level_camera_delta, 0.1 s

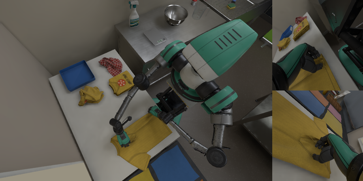R -24 1073 102, -1 100 0, 55 1 -84, 27, tips 15 26 125, 21 67 125, 4 68 126, -12 69 122, -28 70 109. L 211 1071 312, 0 100 1, 55 1 -83, 27, tips 15 -26 124, 21 -68 126, 4 -68 125, -12 -68 122, -27 -70 109. Base. Camera 1916, 5 90 43, 100 -5 0

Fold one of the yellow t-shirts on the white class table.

R506491493500500500501t500500500i500500500m500500500r500500500 L506492490500500500501t500500500r500500500l500500500 B500500500
